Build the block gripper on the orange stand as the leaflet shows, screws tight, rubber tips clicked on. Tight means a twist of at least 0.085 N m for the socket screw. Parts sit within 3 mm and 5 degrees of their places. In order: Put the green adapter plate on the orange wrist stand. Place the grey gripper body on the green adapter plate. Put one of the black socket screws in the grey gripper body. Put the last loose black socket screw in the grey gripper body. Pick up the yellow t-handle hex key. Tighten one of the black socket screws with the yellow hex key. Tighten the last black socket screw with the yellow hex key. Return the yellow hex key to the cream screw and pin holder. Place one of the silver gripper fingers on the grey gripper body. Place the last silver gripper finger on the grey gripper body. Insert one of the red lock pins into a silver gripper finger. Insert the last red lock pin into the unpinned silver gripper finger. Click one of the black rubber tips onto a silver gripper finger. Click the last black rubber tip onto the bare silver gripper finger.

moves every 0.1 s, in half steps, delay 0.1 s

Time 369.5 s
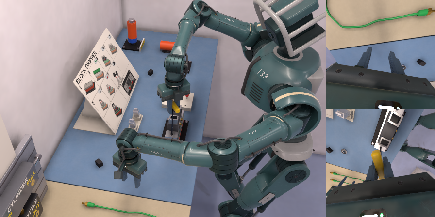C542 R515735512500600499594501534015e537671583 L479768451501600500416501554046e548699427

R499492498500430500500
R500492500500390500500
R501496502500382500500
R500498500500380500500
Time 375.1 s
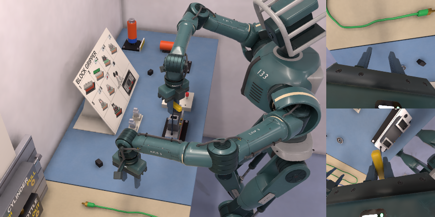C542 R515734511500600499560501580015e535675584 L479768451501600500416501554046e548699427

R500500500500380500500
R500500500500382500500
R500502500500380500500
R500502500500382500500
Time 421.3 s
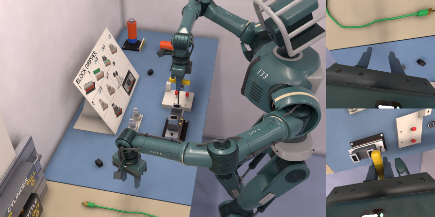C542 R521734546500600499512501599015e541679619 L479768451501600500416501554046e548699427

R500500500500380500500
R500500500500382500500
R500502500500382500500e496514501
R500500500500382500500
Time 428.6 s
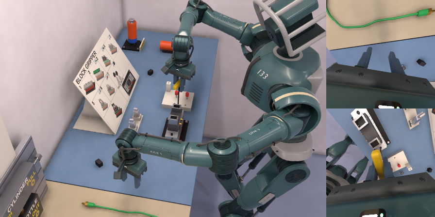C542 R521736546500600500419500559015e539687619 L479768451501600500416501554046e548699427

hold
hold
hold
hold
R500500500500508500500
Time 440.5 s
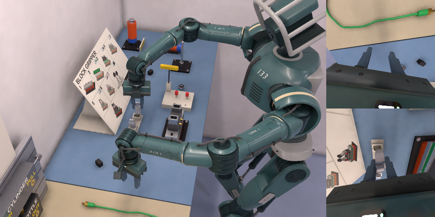C542 R479763548500600500600500506023e532699602 L479768451501600500416501554046e548699427

R544460469499408498500
R543460470499408498500
R544462472500408500500
R544460472500410500500
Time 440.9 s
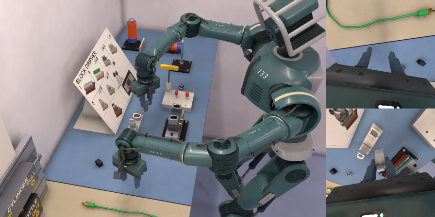C542 R490753541500600499567501574023e532694604 L479768451501600500416501554046e548699427

R543460470500410500500
R543460468500408500500e503478493
R543462470500408500500e503478493
R543462470499408498500
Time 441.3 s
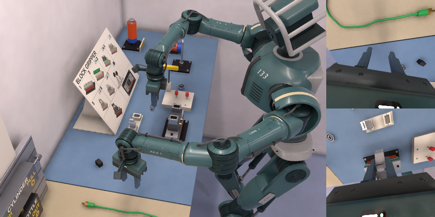C542 R498745535500600500514501599023e533691603 L479768451501600500416501554046e548699427

R543460470500410500500
R544460469500408500500
R544462472500408500500
R541466472500410500500
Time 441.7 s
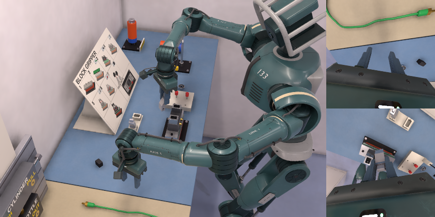C542 R509736528500600499440500580023e533687599 L479768451501600500416501554046e548699427

R536478475500410500500
R530494480500416500500
R516522489499442498500
R505542497500468500500
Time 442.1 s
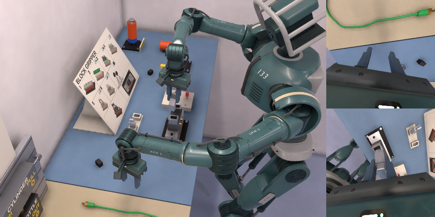C542 R516732524499600499406500534023e533686597 L479768451501600500416501554046e548699427

R500532500500488500500
hold
R500500500500500500500
hold
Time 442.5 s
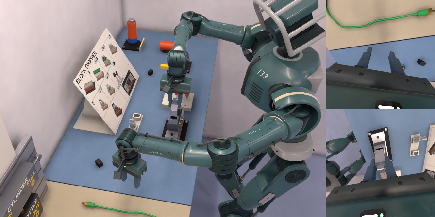C542 R517738523500600499402500520023e532690597 L479768451501600500416501554046e548699427

R498502501
R500508500
R500514500
R500514500
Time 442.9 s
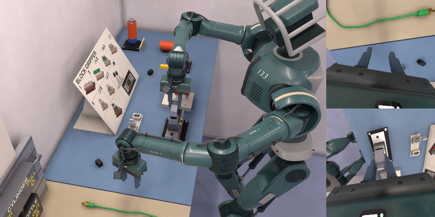C542 R517739523500600500402500520023e532690597 L479768451501600500416501554046e548699427

R500512500
R500510500
R500510500
hold
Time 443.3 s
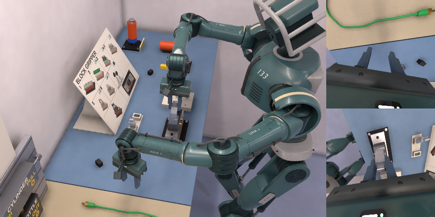C542 R516742523500600499402500520023e532692597 L479768451501600500416501554046e548699427

hold
hold
R500512500
R500526500
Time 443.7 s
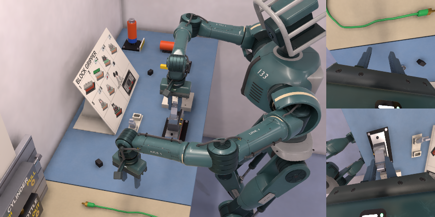C542 R516742523500600499402500520023e532692597 L479768451501600500416501554046e548699427

R500526500
R500518500
hold
hold
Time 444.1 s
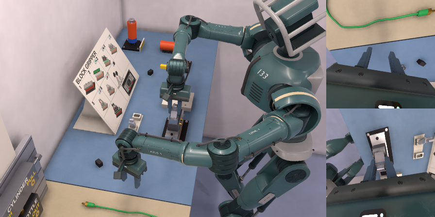C542 R516747523500600499402500520023e531695597 L479768451501600500416501554046e548699427

hold
R500500500
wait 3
R500500500500500500514
R500502500500500500513
hold
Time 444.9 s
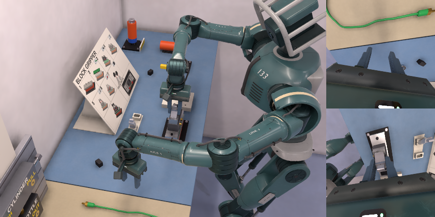C542 R516747523500600499402500520030e531695597 L479768451501600500416501554046e548699427

hold
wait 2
R498456501
R490418502
R460428506
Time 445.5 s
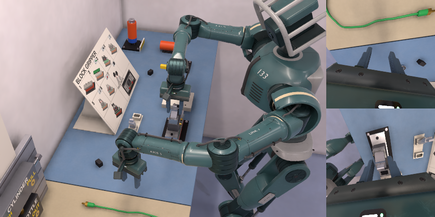C542 R516744523500600499402500520036e531693597 L479768451501600500416501554046e548699427

R430468512500500500506
R414502520
R413526526
R421544526
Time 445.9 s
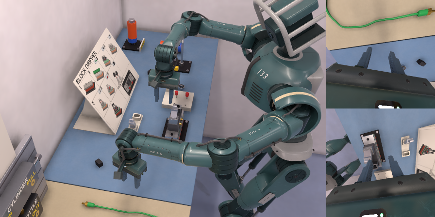C542 R503735526500600499402500520042e532689595 L479768451501600500416501554046e548699427

R425556525
R428562523
R429566520501498502500
R431566516
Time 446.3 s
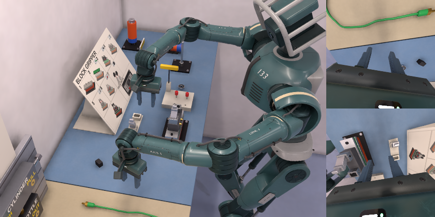C542 R485747532500600499402500520042e530697591 L479768451501600500416501554046e548699427

R436564510
R453558503
R476548497
R492528498
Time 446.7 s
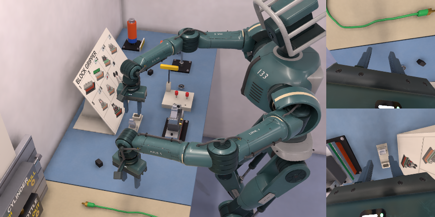C542 R474759534500600500402500519042e530703583 L479768451501600500416501554046e548699427

hold
hold
hold
R499526498
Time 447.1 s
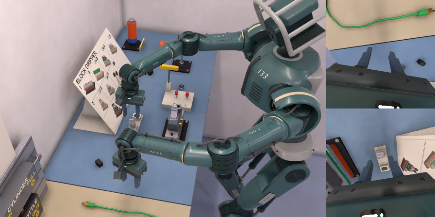C542 R473763534500600500402500519042e530705582 L479768451501600500416501554046e548699427

R499550498500502500489
R502560499
R500550500
R500530500
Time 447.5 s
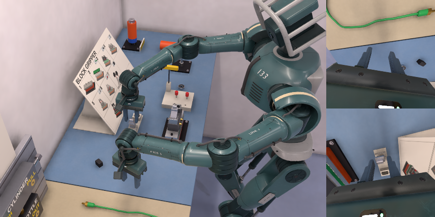C542 R473771533500600500402500520031e531709581 L479768451501600500416501554046e548699427

hold
hold
R500500500500500500469
R500500500
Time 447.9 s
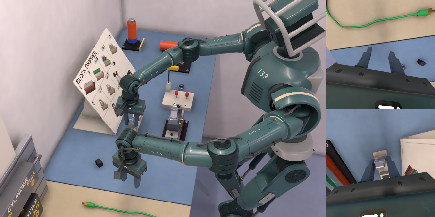C542 R473775533500600500402500520031e531711580 L479768451501600500416501554046e548699427

hold
hold
hold
hold
R500486500
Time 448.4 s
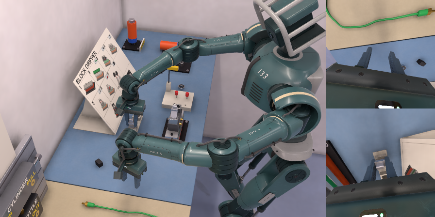C542 R473775533500600500402500520023e531711580 L479768451501600500416501554046e548699427

R500472500
R502466499
R507462500
R528448502
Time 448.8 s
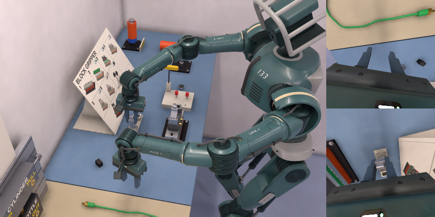C542 R473769533500600500402500520023e531709581 L479768451501600500416501554046e548699427

R552436505
R569430505
R578430504
R583434504
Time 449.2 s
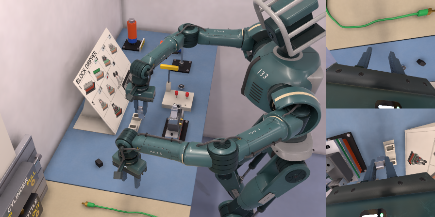C542 R485756534499600500402499520023e530702593 L479768451501600500416501554046e548699427

R584432502
R583432504
R583434504
R586442501
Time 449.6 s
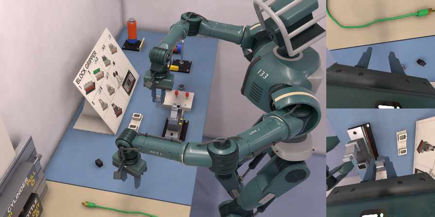C542 R503741535499600500402499520023e532694603 L479768451501600500416501554046e548699427

R585454497
R561492497499500498500
R532526497
R512528499e501504504
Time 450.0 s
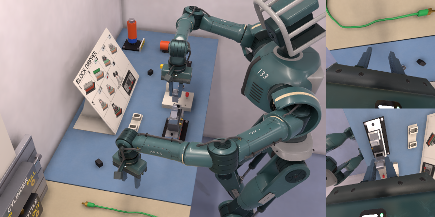C542 R518735534499600499402499519023e534689608 L479768451501600500416501554046e548699427

R503510501e501496502
hold
hold
R499508498
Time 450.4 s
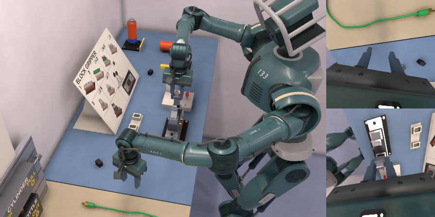C542 R519738534500600499402500520023e534690608 L479768451501600500416501554046e548699427

R501514497
R502516499
R500512500
R500510500
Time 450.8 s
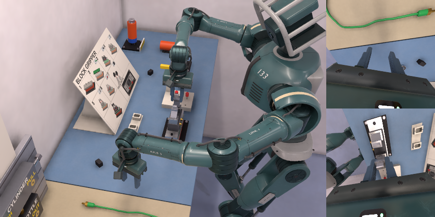C542 R519741534500600499402500520023e534691608 L479768451501600500416501554046e548699427

R500510500
hold
hold
hold
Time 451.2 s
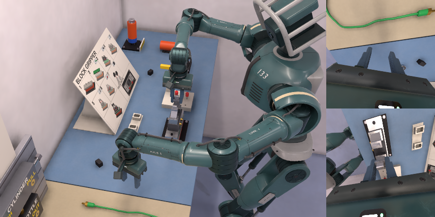C542 R519742534500600500402500519023e534692608 L479768451501600500416501554046e548699427

R500512500
R500526500
R500526500
R500516500499500498500
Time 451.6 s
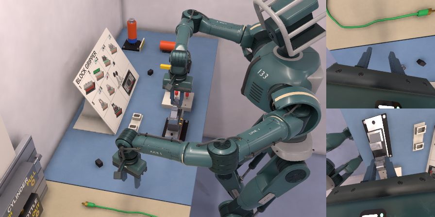C542 R519746534500600499402500520023e534694609 L479768451501600500416501554046e548699427

R500508500
hold
hold
R500500500
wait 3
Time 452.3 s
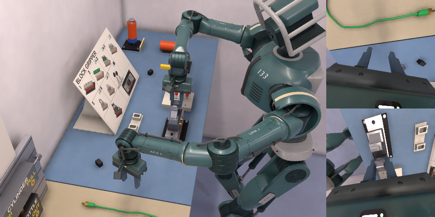C542 R519747534500600499402500520023e534695609 L479768451501600500416501554046e548699427

R500500500500500500514
R500502500500500500513
hold
hold
